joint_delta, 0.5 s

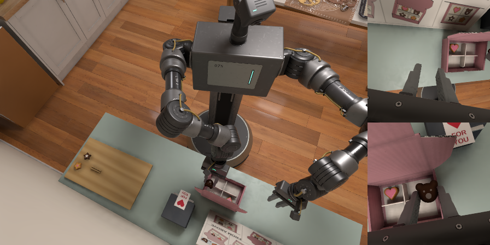R joints 106 -7 -121 102 -72 -15 35, 543 -38 97, 48 -15 -87, -28 -96 0, 33. L joints 106 38 -105 94 -62 15 -57, 600 222 183, 16 -33 -93, -46 -86 22, 28. Torso joints 754. Base. Camera 768 -51 1181, -42 -13 -90, -16 98 -7

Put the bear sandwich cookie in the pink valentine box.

R464467487414520495456497 L500501500500500500499500 B500500500
